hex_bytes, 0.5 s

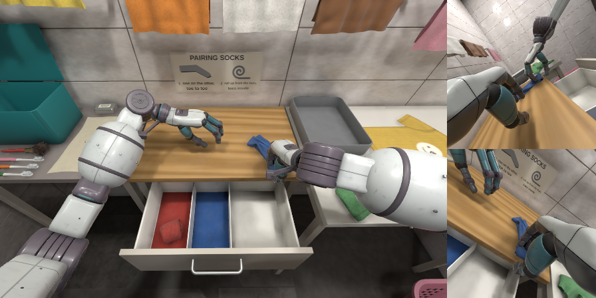R 172 544 398, -1 99 11, -5 -11 99, 43, tips 21 27 153, 30 90 155, 6 90 155. L -47 509 499, 50 86 0, -86 50 0, 36, tips 21 -30 153, 30 -86 154, 6 -86 154. Base. Head 0 48. Camera 1408, 0 74 67, 100 0 0

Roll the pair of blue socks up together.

8157967F77547F783AA428008008008008008008007F17FF800800800800800800B25800800800800800800800800800800800800800800
